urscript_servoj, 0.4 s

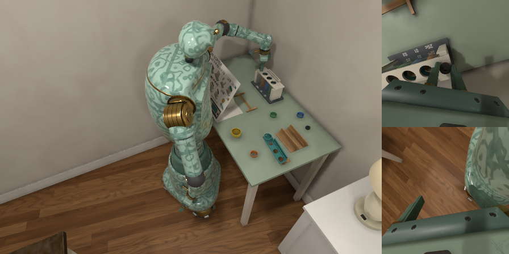R joints 24 26 -123 52 -121 31 -118, 22 -298 480, -40 -5 -91, 20 97 -15, 110. L joints 55 79 -66 80 111 -86 -152, 405 573 889, 0 0 -100, -5 100 0, 26. Torso joints 352. Base. Camera 308 -869 1956, -20 61 -77, 97 21 -8
servoj([0.4246, 0.4510, -2.1497, 0.9010, -2.1044, 0.5329, -2.0541]) # right
rq_move(0) # right
servoj([0.9653, 1.3816, -1.1533, 1.3963, 1.9330, -1.5069, -2.6534]) # left
rq_move(194) # left
set_torso([0.352])
set_base([0.000, 0.000, 0.0000])

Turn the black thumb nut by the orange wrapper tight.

servoj([0.4247, 0.4513, -2.1497, 0.9017, -2.1053, 0.5328, -2.0532]) # right
servoj([0.9663, 1.3818, -1.1548, 1.4037, 1.9224, -1.5085, -2.6445]) # left
rq_move(171) # left
set_base([0.000, 0.000, 0.0002])
